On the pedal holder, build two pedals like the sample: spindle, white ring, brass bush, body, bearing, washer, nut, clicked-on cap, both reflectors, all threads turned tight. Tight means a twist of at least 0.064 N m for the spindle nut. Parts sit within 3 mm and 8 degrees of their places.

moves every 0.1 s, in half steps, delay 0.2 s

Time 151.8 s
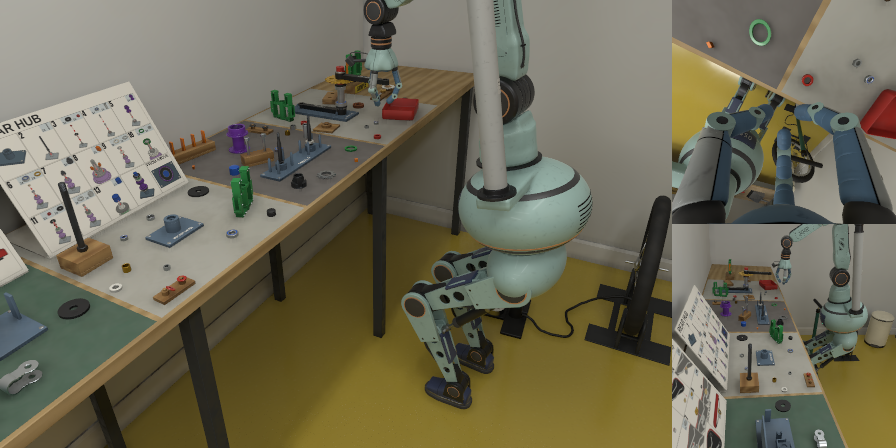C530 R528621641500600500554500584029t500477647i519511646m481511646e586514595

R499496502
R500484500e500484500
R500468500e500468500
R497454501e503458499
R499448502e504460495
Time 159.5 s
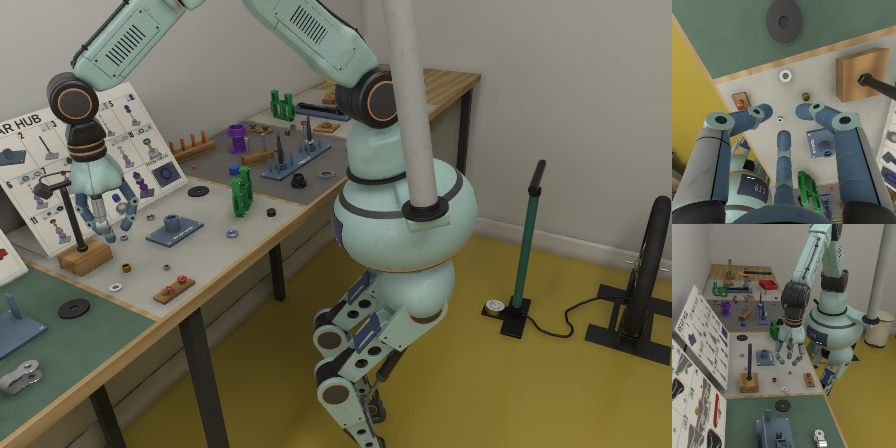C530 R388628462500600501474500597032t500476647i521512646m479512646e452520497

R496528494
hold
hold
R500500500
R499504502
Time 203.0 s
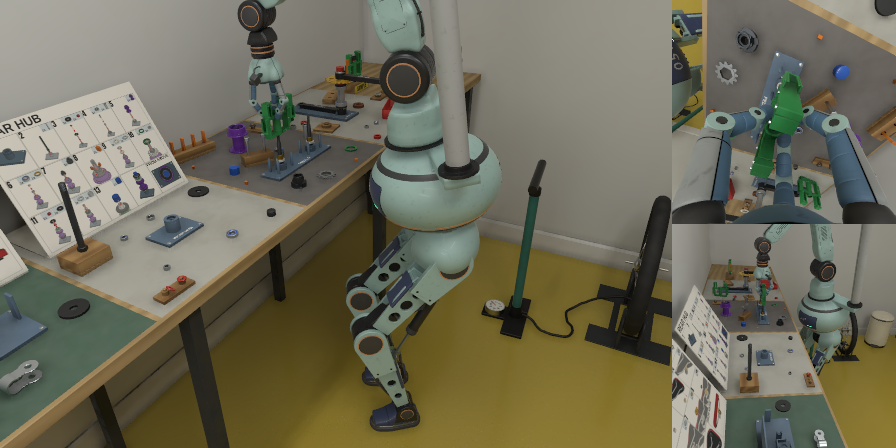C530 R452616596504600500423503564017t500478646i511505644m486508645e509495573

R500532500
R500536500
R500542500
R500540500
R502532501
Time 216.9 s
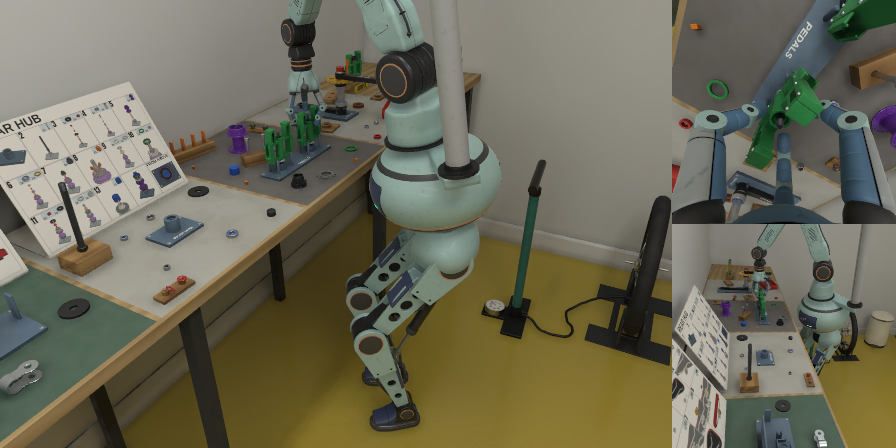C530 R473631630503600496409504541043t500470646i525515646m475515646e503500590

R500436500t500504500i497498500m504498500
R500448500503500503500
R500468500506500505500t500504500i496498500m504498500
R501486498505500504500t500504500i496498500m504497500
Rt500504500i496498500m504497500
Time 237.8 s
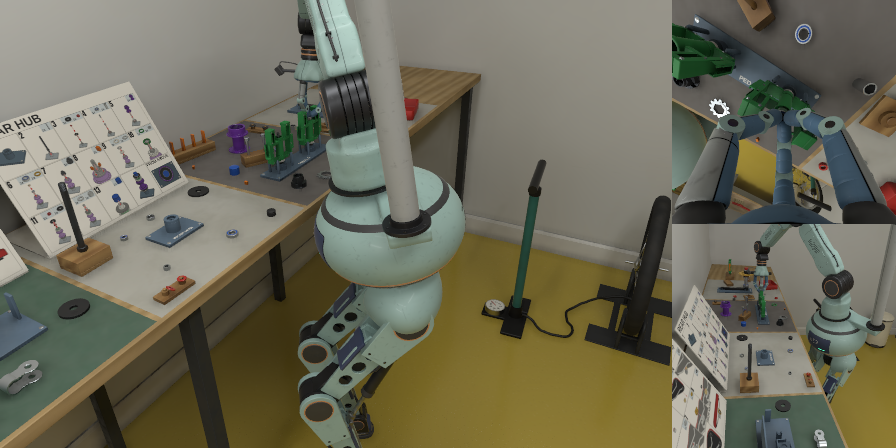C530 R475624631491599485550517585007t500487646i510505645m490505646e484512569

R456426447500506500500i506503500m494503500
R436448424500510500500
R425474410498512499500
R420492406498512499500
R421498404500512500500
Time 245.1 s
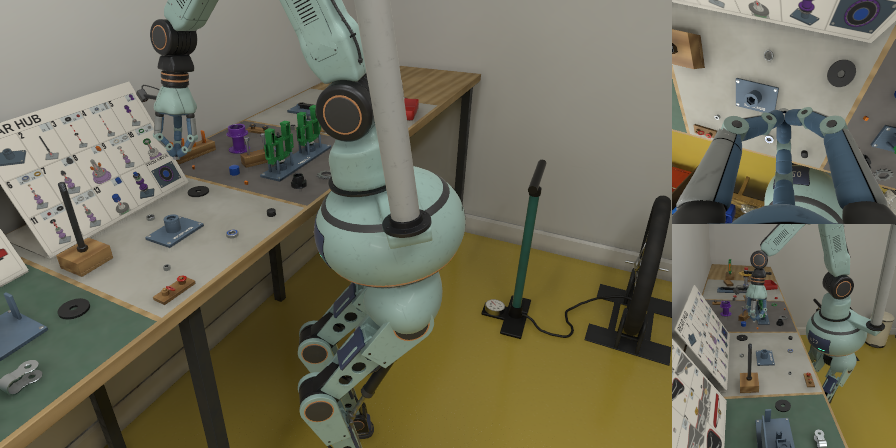C530 R407615545487598488573518566003t500491645i509505645m492505644e472496520

R581482591501484498500
R582486589501486498500
R583492592501486498500
R583498592501484498500
R582504593501484498500
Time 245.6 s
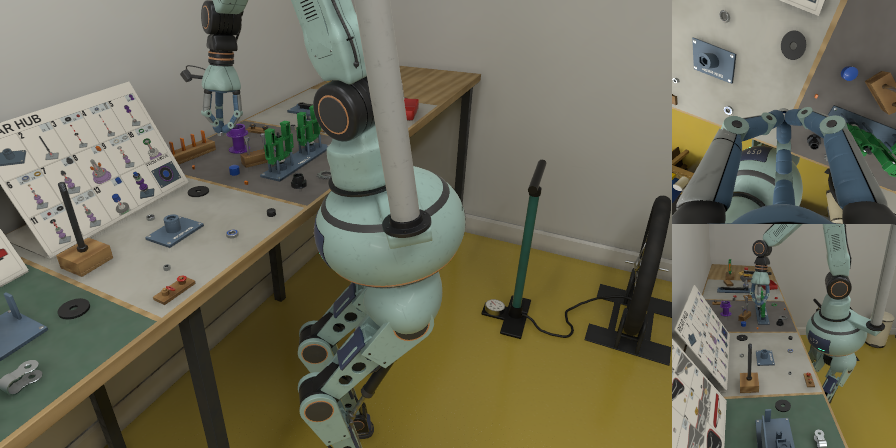C530 R430611568488598486563518575003t500491645i509505645m492505644e478495524

R581510591501484498500
R579516587501486498500
R570518577503488499500
R557516562503490499500
R536510541501492498500
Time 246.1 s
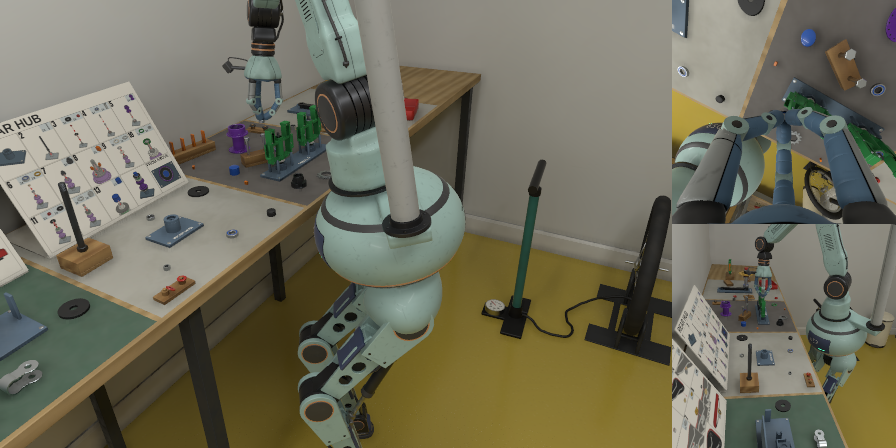C530 R451613591490598485553518583003t500491645i509505645m492505644e479497537

R514504517
R503502503
hold
hold
R501518503
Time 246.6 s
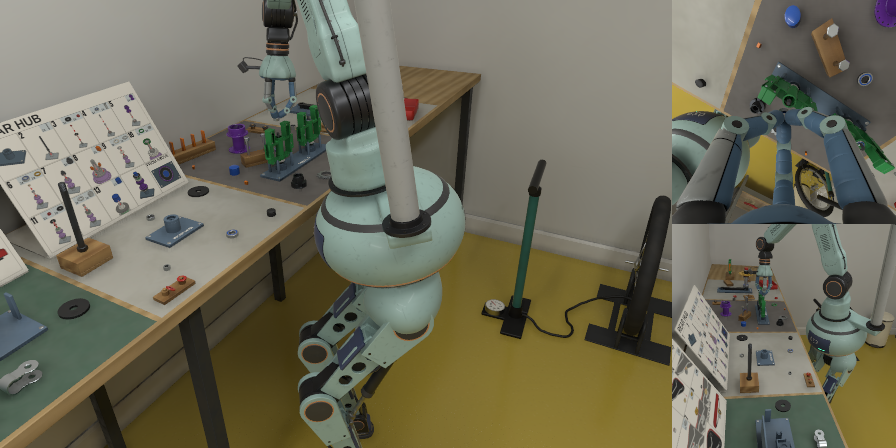C530 R456614596491598485550517585003t500491645i509505645m492505644e479498541

R501536503
R501540503
R499536502
R499528502
R500520500
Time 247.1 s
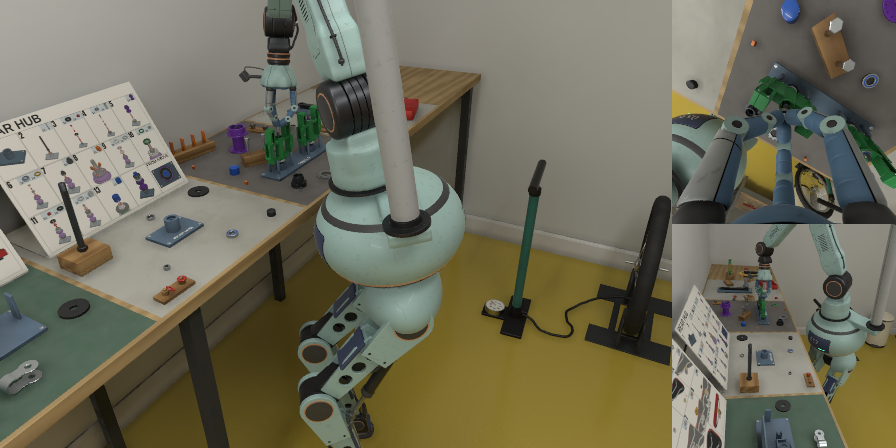C530 R456622597491598485550517585003t500491645i509505645m492505644e477501546

R500516500
R501514498
R500508500
R500504500
hold
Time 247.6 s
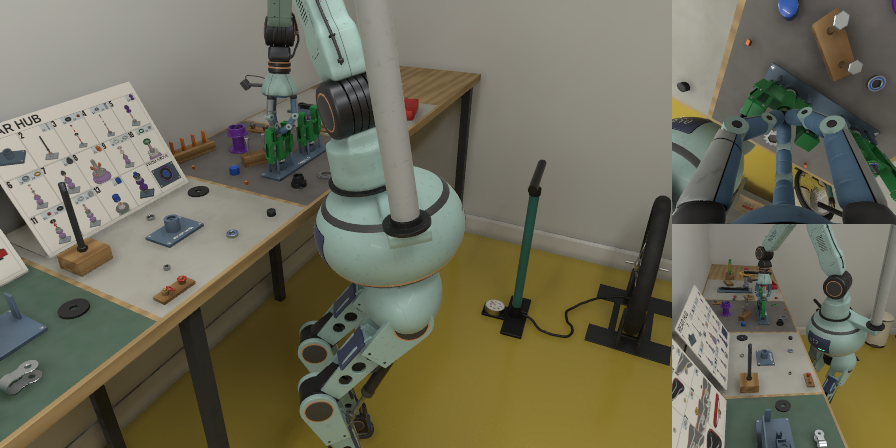C530 R456626597491599485550517585003t500491645i509505645m492505644e476502548

hold
R501504503t500511493i486492490m514492491
Rt500505497i492496496m507496496
Rt500497500i500500501m499501500
R500498500t500495501i503502502m496502502
R500474500t500494502i504503502m495503503
R497446497t500492502i505503501m494504502
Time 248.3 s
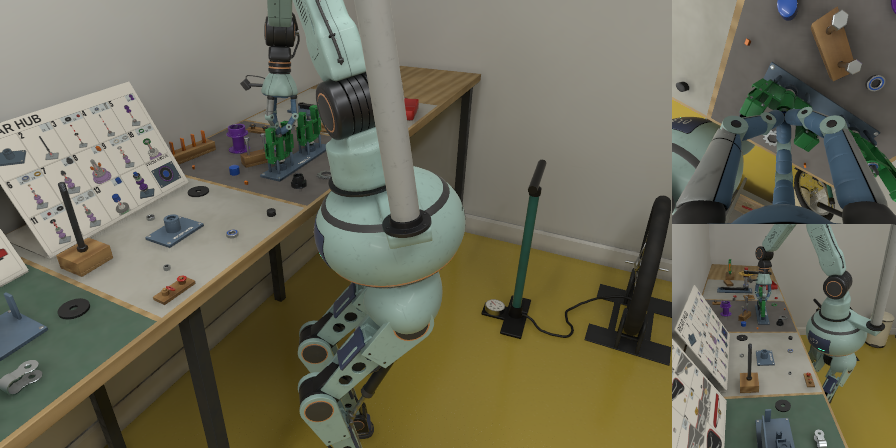C530 R456626597491599485550517585003t500491645i509505645m492505644e476502548

R477430474t500496501m496502501
R452430447503500499500
R432452422
R426478408501502498500
R426500402502502496500
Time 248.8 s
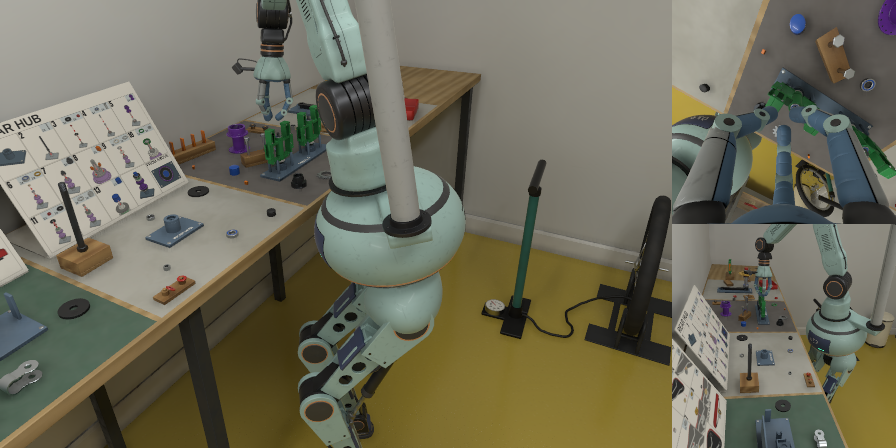C530 R449611590492599487550515585017t500483647i514508646m486508647e479496532

R428510398
R432514394503500499500
R439516390503502499500
R447518387503502499500
R452518385503502499500
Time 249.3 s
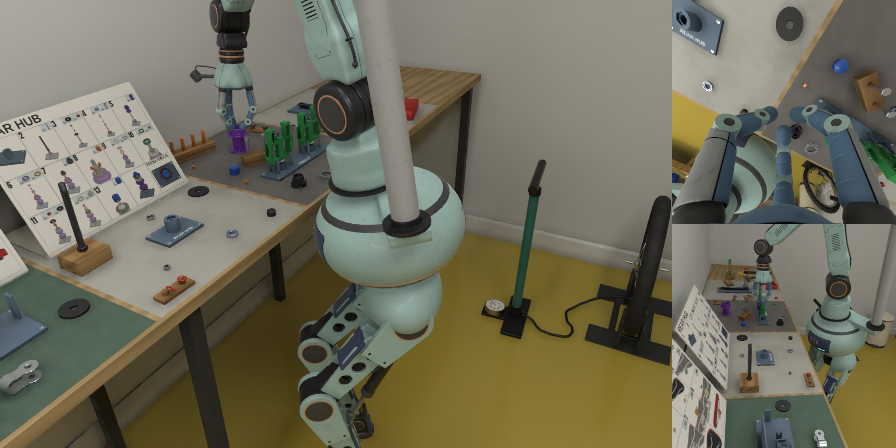C530 R430612562494599490551511585017t500483647i514508646m486508647e479494520

R457518383503502499500
R461516380503500499500
R470516378503500499500
R477518375503502499500
R484518373501502498500
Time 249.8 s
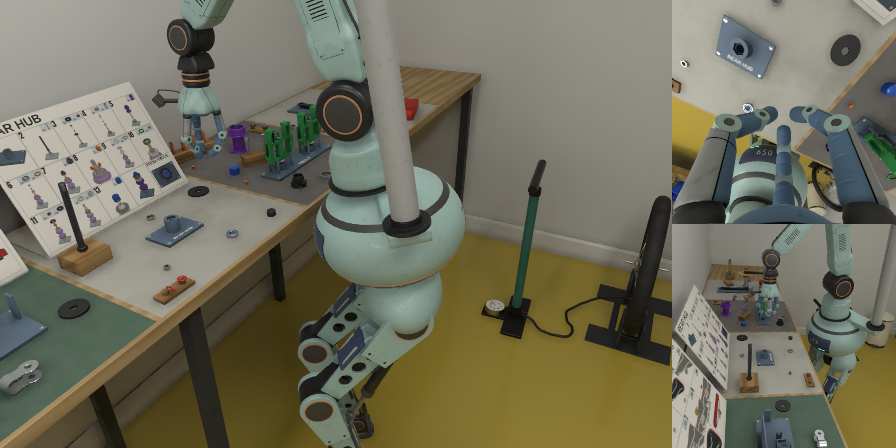C530 R418616531496600494552507585017t500483647i514508646m486508647e479494514

R490516374501502498500
R496516375501502498500
R503518376501500498500
R510520374501500498500
R515524377503502499500
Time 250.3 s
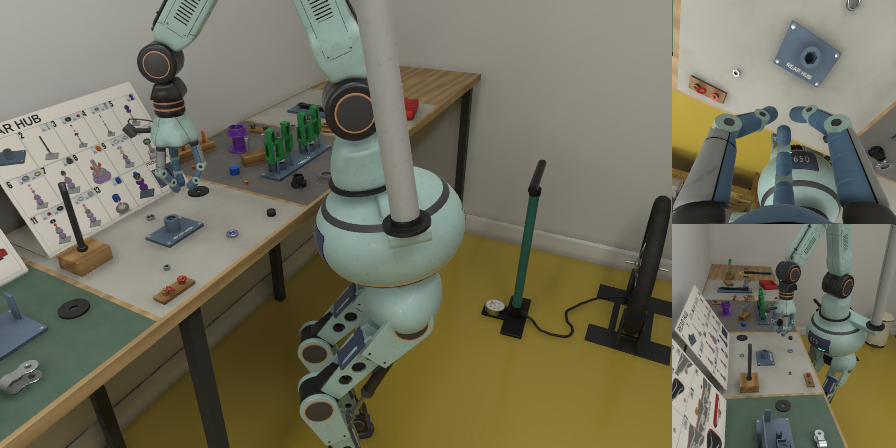C530 R415621497498600498554503584017t500483647i514508646m486508647e474495508

R518536385503502499500
R519550401
R514556432499500497500
R510552460
R505532485
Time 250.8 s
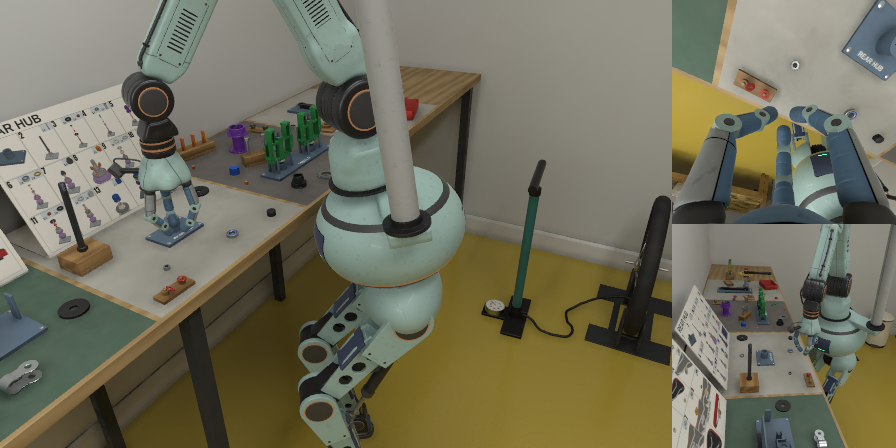C530 R419630468499600501554500584017t500483647i514508646m486508647e464501496

hold
hold
R500500500
R498504499
R498520495
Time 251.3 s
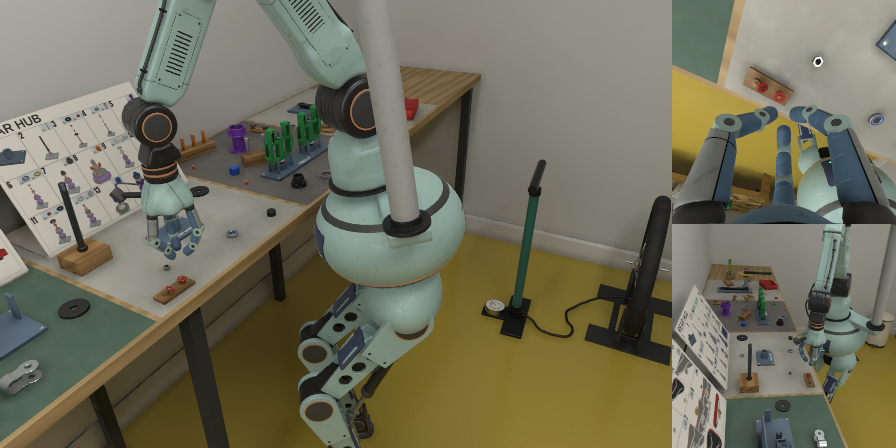C530 R419635465500600500555500584017t500483647i514508646m486508647e461503494

R497538492
R497550492
R499550497
R500540500
R500528500
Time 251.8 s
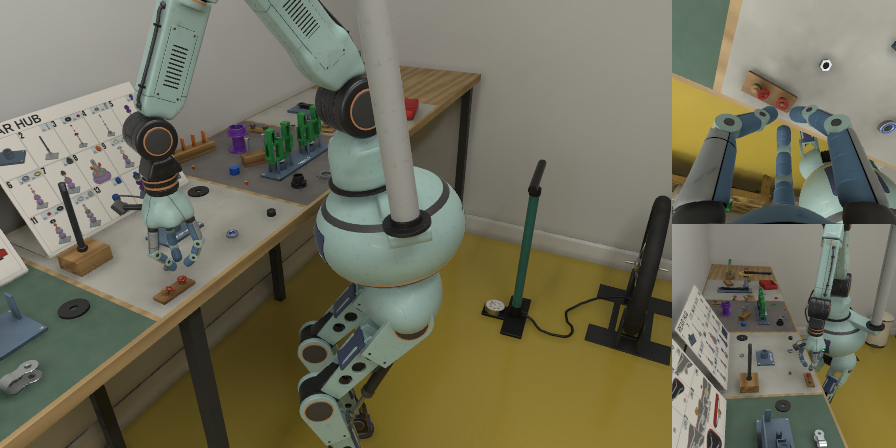C530 R419644463500600500554500584017t500483647i514508646m486508647e454508489

R500514500
R500504500
hold
Rt500506500i496498500m505498500
hold
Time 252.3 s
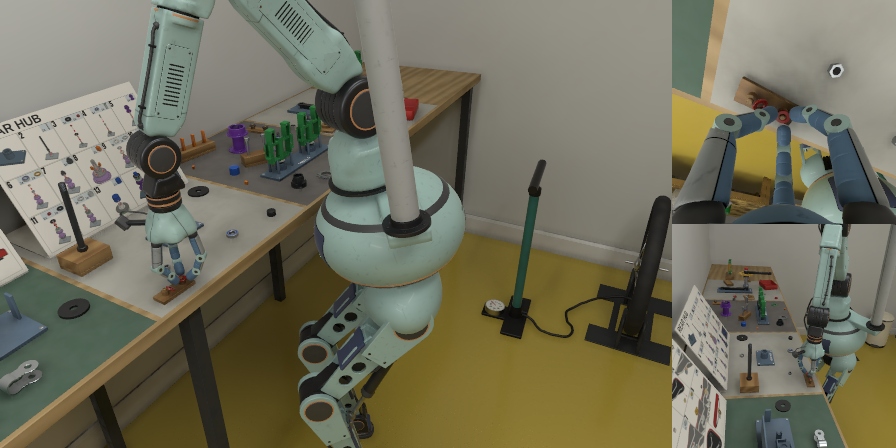C530 R419649463500600500555500584017t500483647i514508646m486508647e452510488

Rt500506500i496498500m505497500
Rt500500499i500500499m505497500
Rt500507497i493495496m507495496
Rt500507496m507496495
Ri493496497
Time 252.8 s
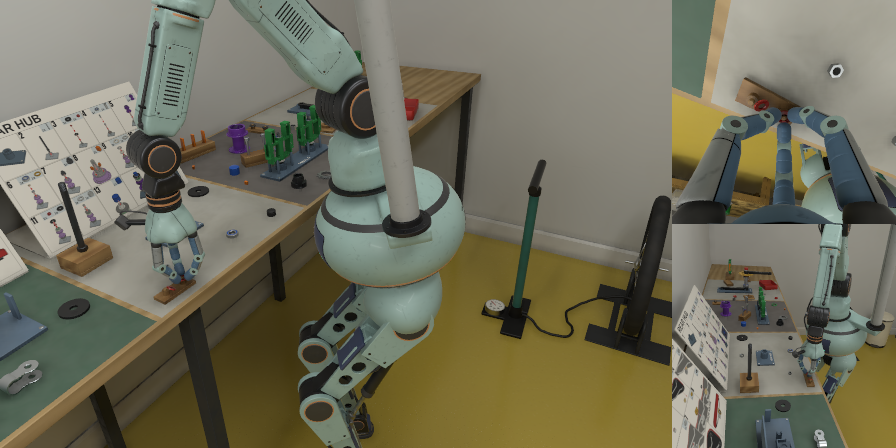C530 R419649463500600500555500584009t500487647i512507646m490506648e452510488

Rt500505497i493496496m506497496
Rt500506497i492495496m507496496
Rt500507497i491495495m508495495
Rt500508496i490494494m509495494
Rt500509496i489493494m510494494
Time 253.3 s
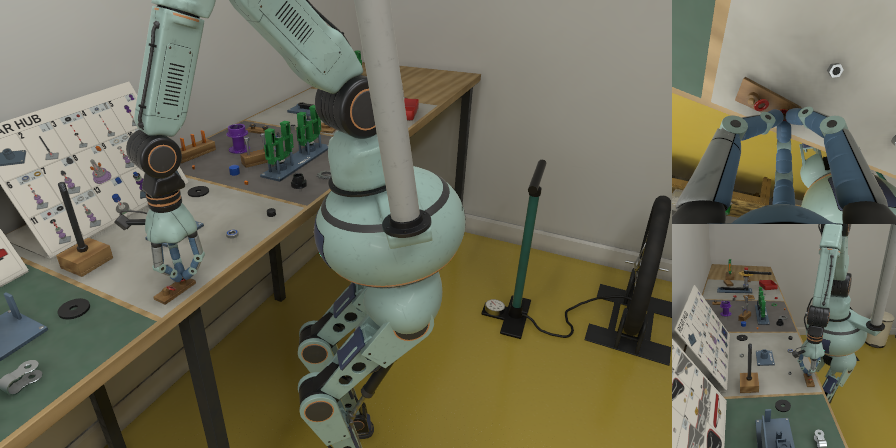C530 R419649463500600500555500584004t500490646i510506646m492505646e452510488

R500500500i488493493m511493493
R500498500t500510495i487492492m512493492
R500494500t500511494i486492491m514492491
R500486500t500510494i487492492m513493492
R500468500
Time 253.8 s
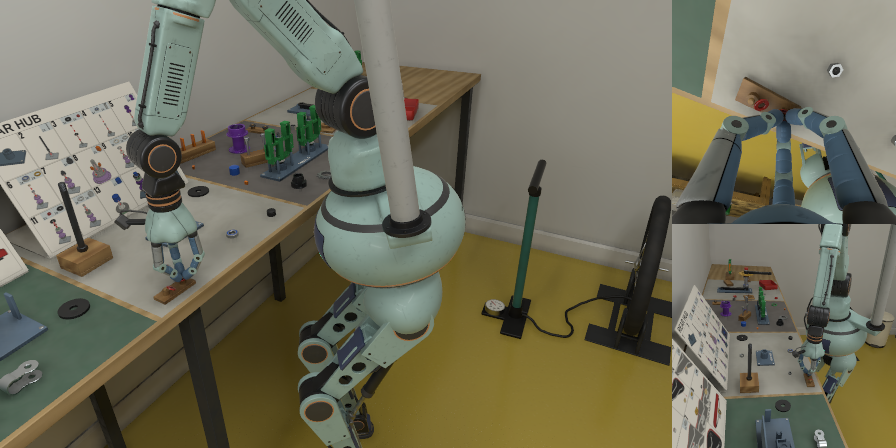C530 R419648463500600500555500584004t500490646i510506646m492504645e453510488

R499446502
R498420510
R495404524
R490414559500500500500t500511494i486492491
R486436593497500501500t500513494i484490490m515492490
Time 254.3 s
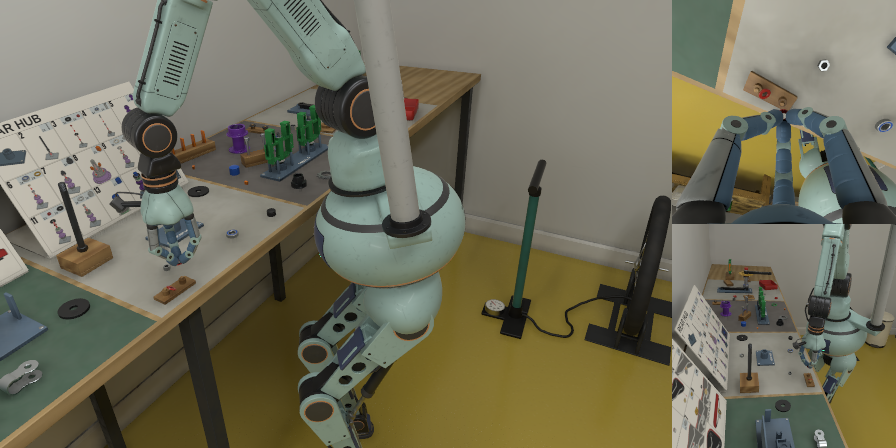C530 R418634465500600500554500584004t500490646i509506646m492504646e464501496

R485458614t500514492i482489488m517490488
R487474622499500502500t500515491i482489487m518490487
R491484624499498502500t500515491
R496486628499498502500
R500486628499498502500
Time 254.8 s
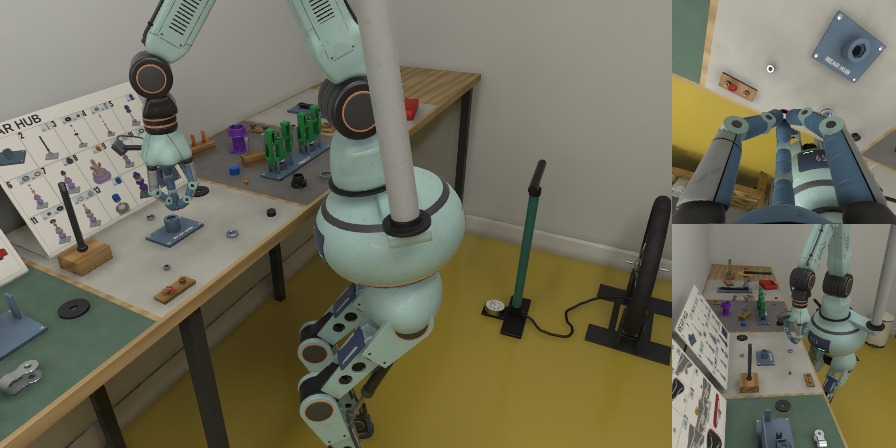C530 R415620492498600497554503584004t500490646i509506646m491504646e475495508

R506486626499500502500
R511488624499500502500
R514486626499498502500
R520486624499498502500
R524488624
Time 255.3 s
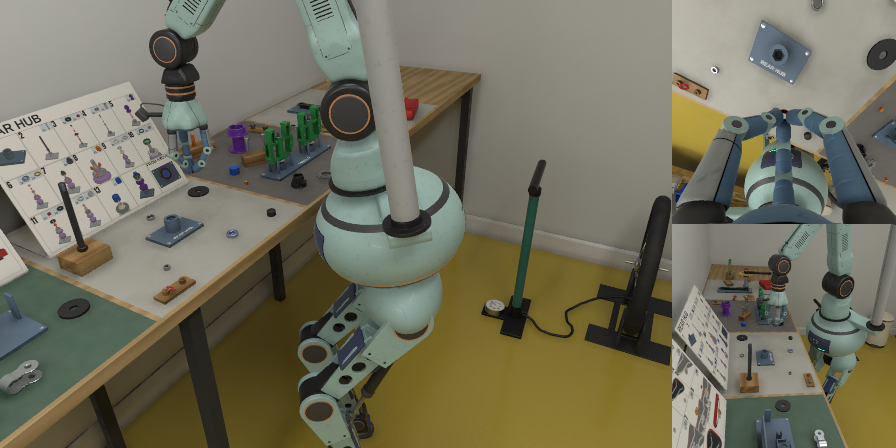C530 R417616525496600494553507584004t500490646i509506646m491504646e480493514

R531488623500500500500
R536486622497500501500
R541486620
R546488619500498500500
R552488617500498500500
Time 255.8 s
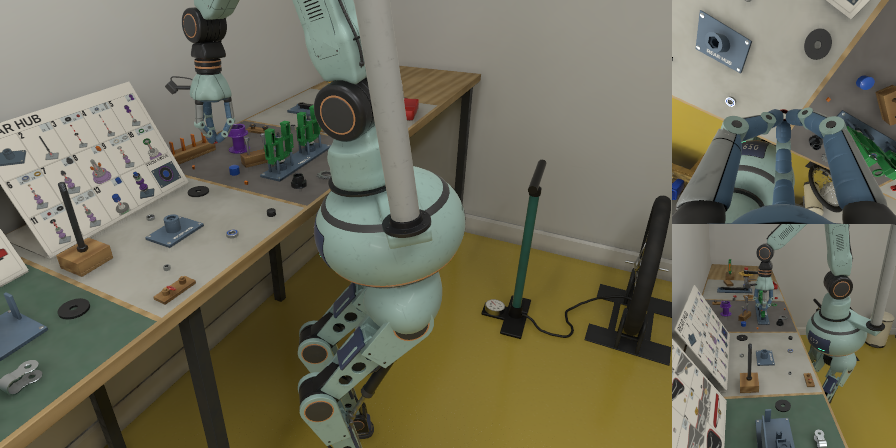C530 R425612558494599491553511584004t500490646i509506646m491504646e478494521

R557488615499498502500
R562490613
R566496610498500499500
R569506607498500499500
R573516604497498501500
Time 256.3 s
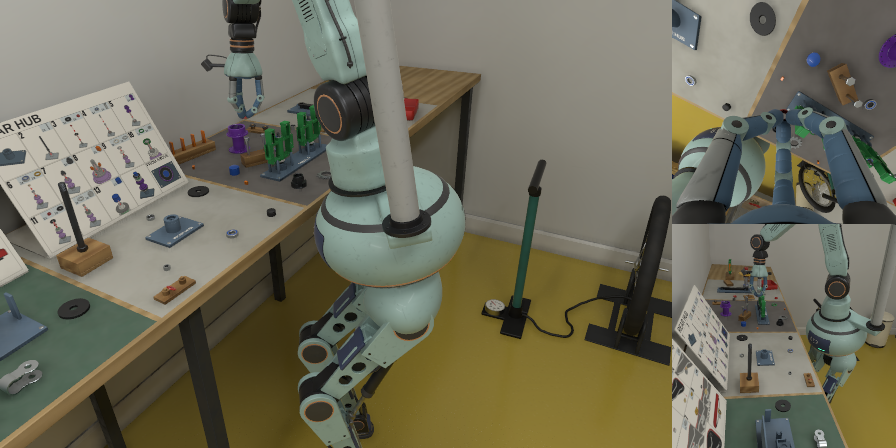C530 R441608588493599489551513585004t500490646i509506646m491504646e477497534

R577520600
R581524597500500500500
R581524592500500500500
R581522586497500501500
R570518572
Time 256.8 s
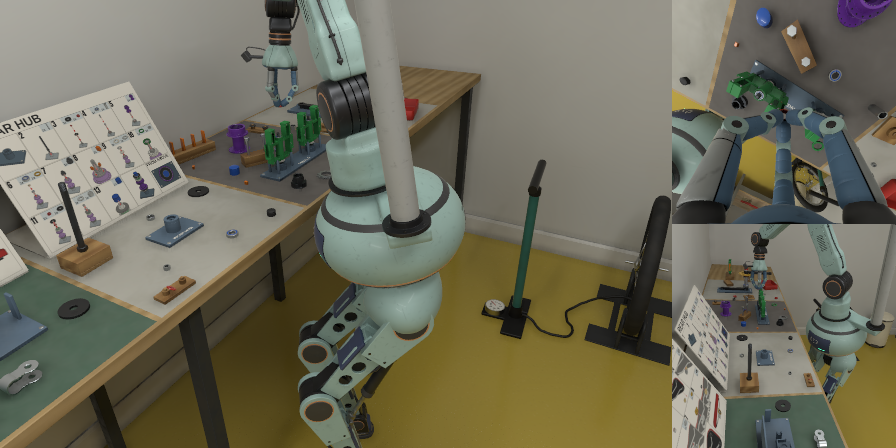C530 R461612615491599486550516585004t500490646i509506646m491504646e480504555

R553514551
R528508526501498498500
Rt500512493i485490490m516492490
Rt500510495i487492492m513493492
hold
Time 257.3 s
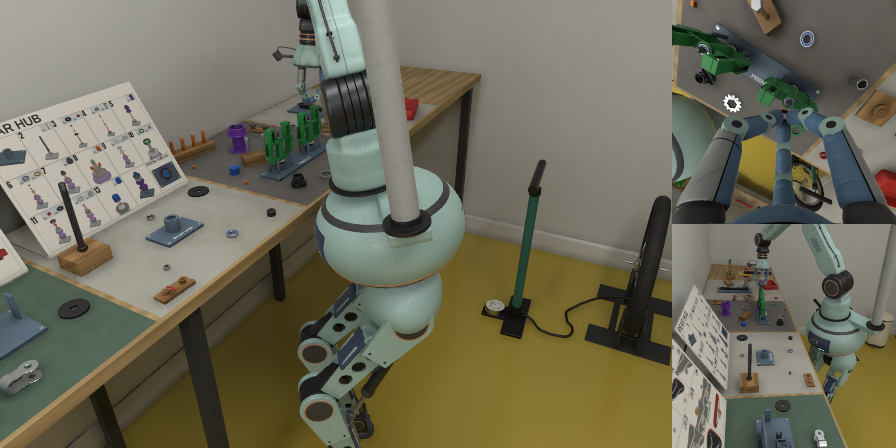C530 R475615629491598485549518585004t500490646i509506646m491504646e485509565

R500502500
R498516499
R498530499
R497536501
R499534502
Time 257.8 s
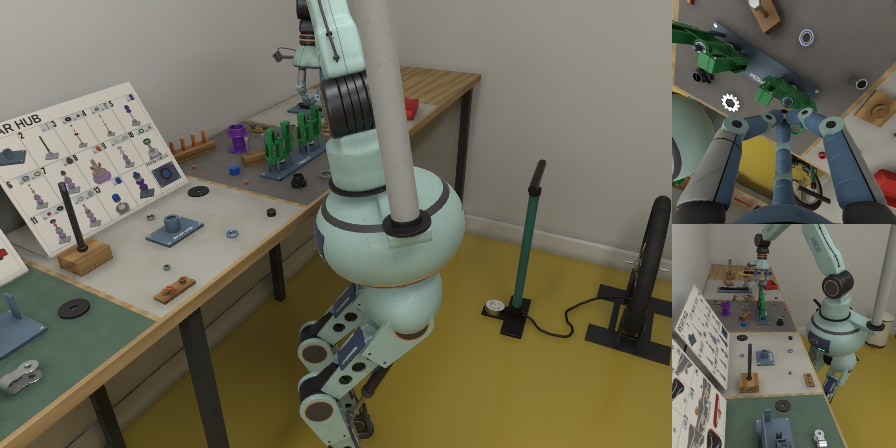C530 R475618629491598485549517585004t500490646i509506646m491504646e484510566

R500526500
R501520498
R500514500
R500512500
R500508500
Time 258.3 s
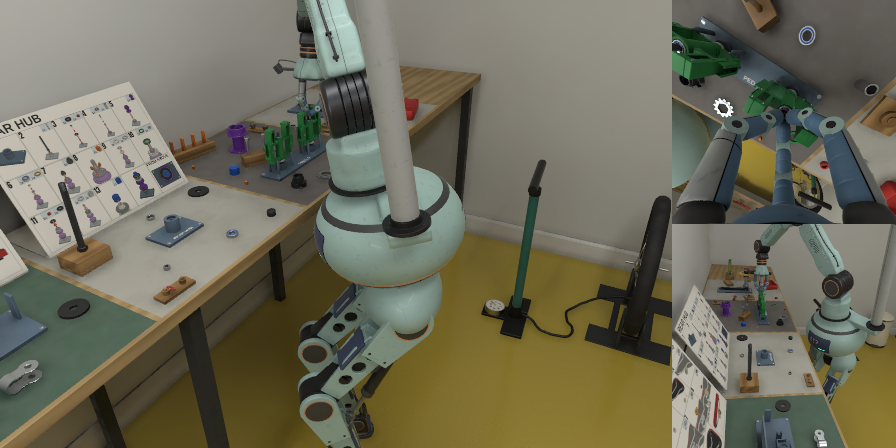C530 R475625629491598485550517585004t500490646i509506646m491504646e483512569

hold
Rt500511494i487491491m514493491
Rt500513493i485490490m516492490
Ri484490489m517491489
R501502503t500509494i488492492m512494492
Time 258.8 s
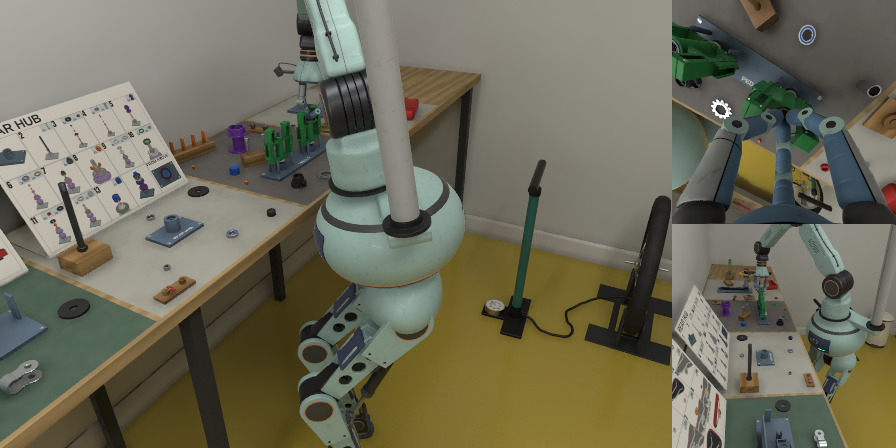C530 R475626629491599485550517585004t500490646i509506646m491504646e483513569

R503502503t500502498i497497497m503499497
Rt500496500i503500500m497502500
R500496500t500496501i503501501m496503501
R500472500t500496501i504502501m496503502
R496446498t500494501i504502501m496503501
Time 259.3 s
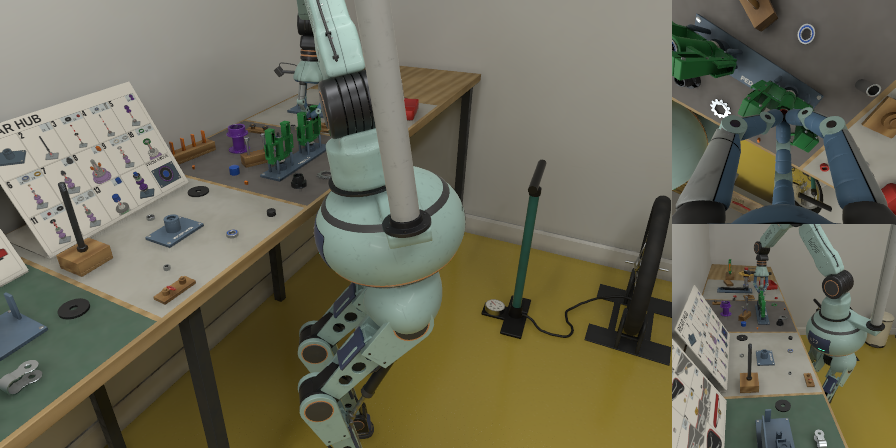C530 R475626630491598485550517585006t500488646i510506645m491505645e484513570

R478430476502500501500t500497500
R456430453
R435448430501498498500
R424472416503496499500
R423490409503496499500
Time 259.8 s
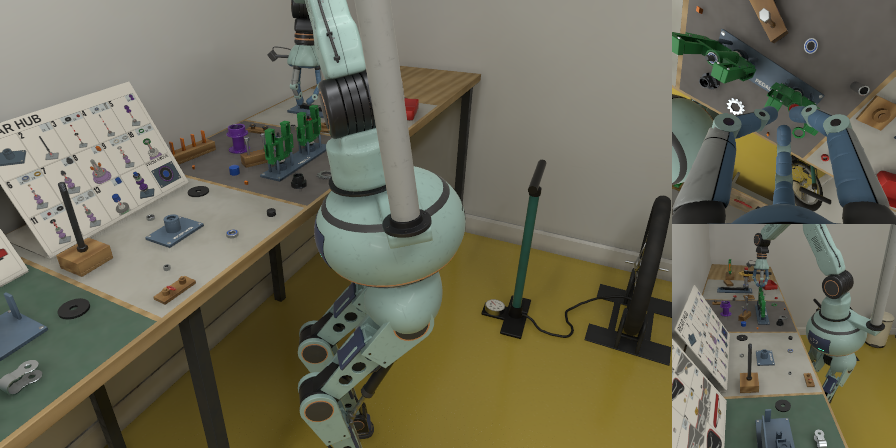C530 R468611623491599486549516585017t500483646i514508647m486508646e482504556

R425496406501496498500
R428500403500496500500
R429500401502496501500
R433500396502496501500
R438502396503496499500
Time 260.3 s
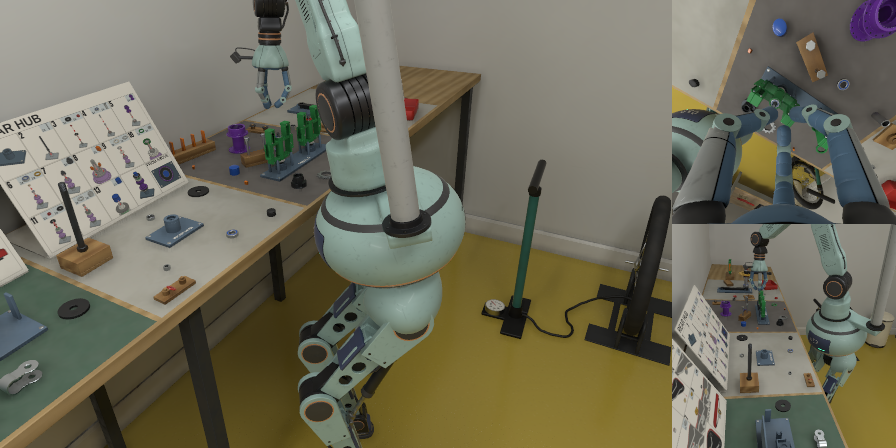C530 R448609597493599489546513588017t500483646i514508647m486508646e477497536

R441508395503496499500
R443512394502496501500
R447514392500496500500
R449514391500496500500
R455514389503496499500
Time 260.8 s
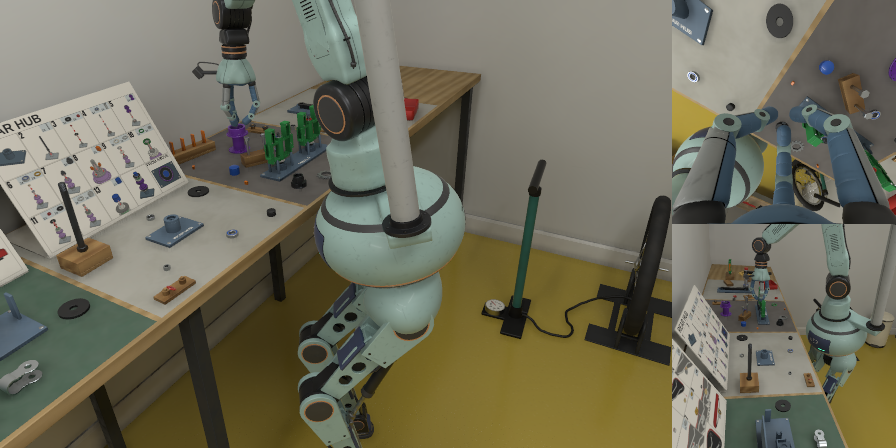C530 R431611569495600492543510590017t500483646i514508647m486508646e479494522

R458514386503496499500
R463516386500496500500
R465516385500496500500
R468514384502496501500
R473514382502496501500
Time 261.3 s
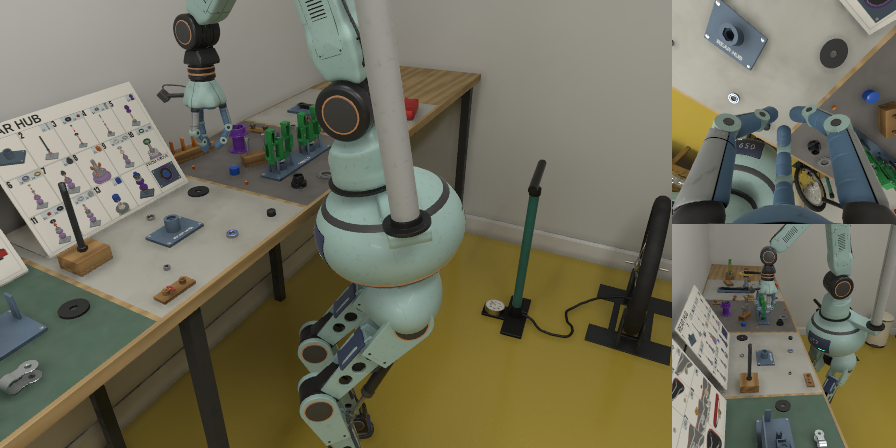C530 R420615538496600494540507591017t500483646i514508647m486508646e479494515

R477514379501496498500
R479516380501496498500
R483516380501496498500
R487514380501496498500
R492514379500496500500
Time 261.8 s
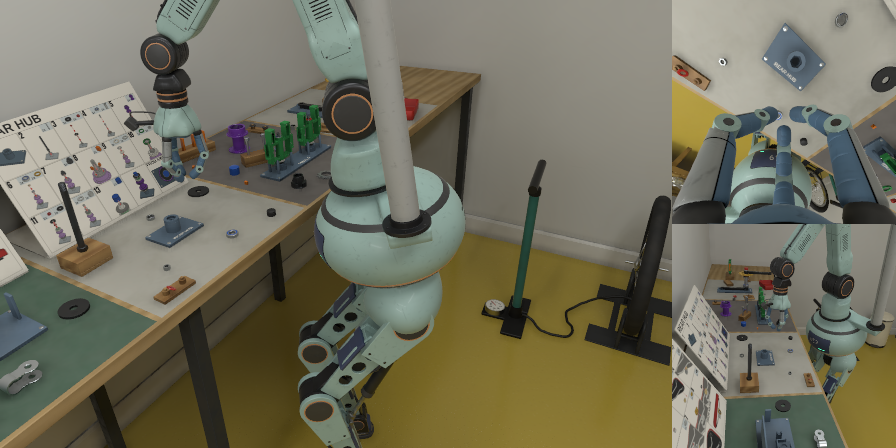C530 R413619506498600497536503593017t500483646i514508647m486508646e474495510

R496516381500496500500
R498518380501496498500
R500524381501496498500
R503536389501498498500
R504548405501498498500
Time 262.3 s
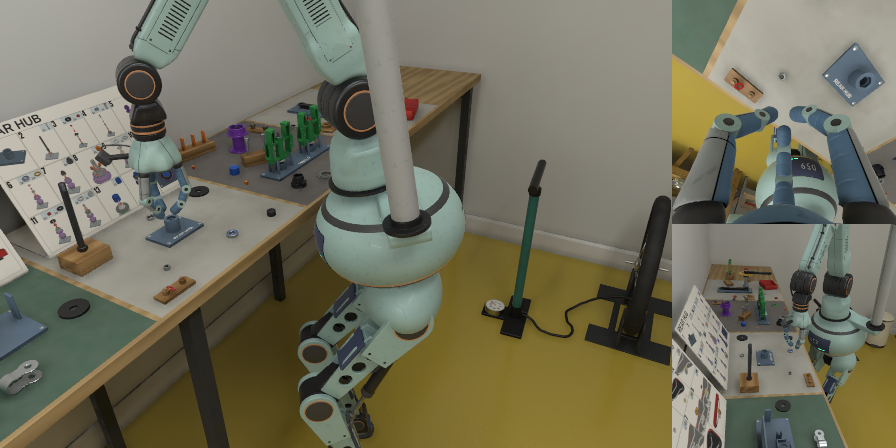C530 R412623473499600499533501594017t500483646i514508647m486508646e466500499

R504552434
R503548464
R500530487
hold
R500502500
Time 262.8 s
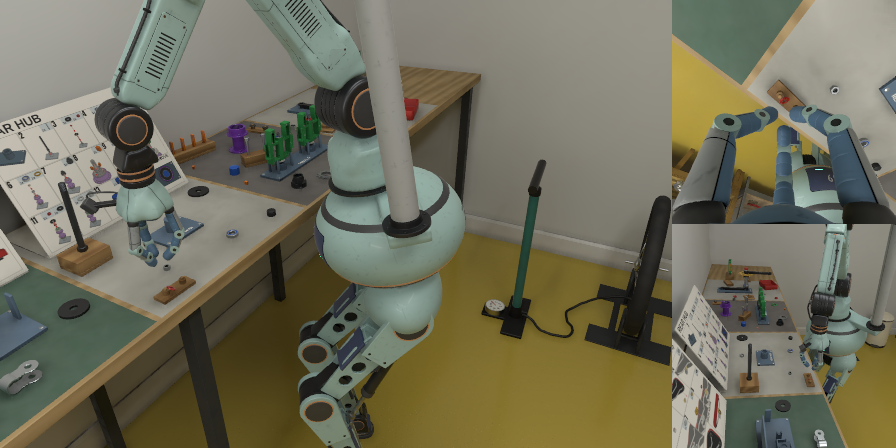C530 R413635455500600501532499595017t500483646i514508647m486508646e457507488

hold
R500504500
R501520498
R503538497
R503548497
